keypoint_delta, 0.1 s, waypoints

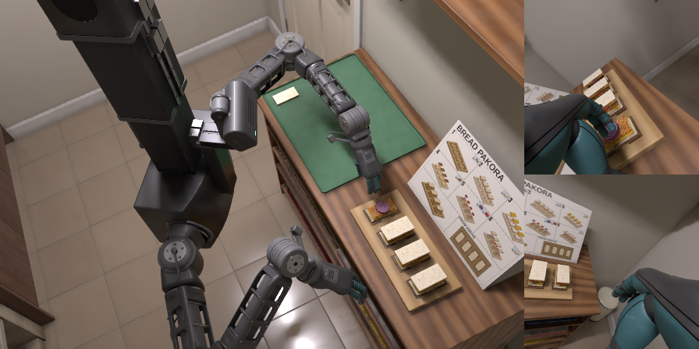R 4 1270 449, 0 100 0, 98 0 -21, 96, tips 15 -12 123, 21 106 124, 4 106 125, -13 107 122. L 121 1489 877, 1 100 0, -39 1 92, 59, tips 15 -10 125, 24 -84 125, 6 -84 125, -10 -40 66. Base. Camera 2404, -12 84 53, 99 14 0

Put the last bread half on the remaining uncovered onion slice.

R500500500500501499500501499 L471500550500500496496500504t500500500i500500501m500500500r500501499 B500500500
